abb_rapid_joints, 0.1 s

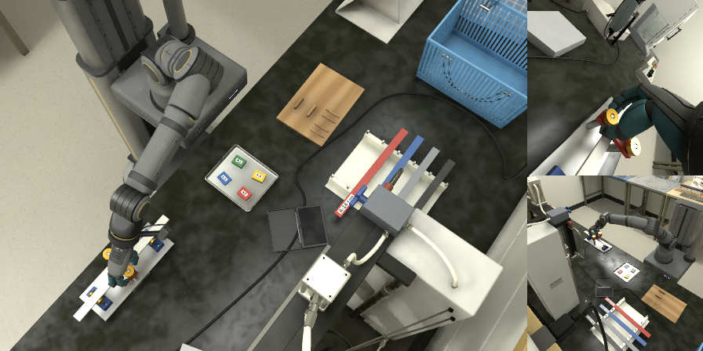R joints 7 44 -71 87 43 42 -1, 343 -459 54, 1 0 -100, 16 -99 0, 31, tips 13 17 104, 20 60 105, 5 61 105. Torso joints 518. Base. Camera 726 -457 1222, -23 29 -93, 79 61 0
MoveAbsJ [6.7,43.8,-71.3,87.4,42.8,42.0,-0.6], vmax, fine, tool0;
g_MoveTo 30.9;
Set_thumb [12.5,17.2,104.4];
Set_index [19.6,60.5,105.3];
Set_middle [5.0,61.1,105.1];
Set_torso [518.0];
Set_base [0.0,0.0,0.0];

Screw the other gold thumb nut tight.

MoveAbsJ [6.2,42.6,-73.3,85.1,41.0,45.4,0.5], vmax, fine, tool0;
g_MoveTo 42.8;
Set_thumb [12.6,11.2,104.4];
Set_index [19.6,67.5,105.3];
Set_middle [5.0,68.1,105.1];
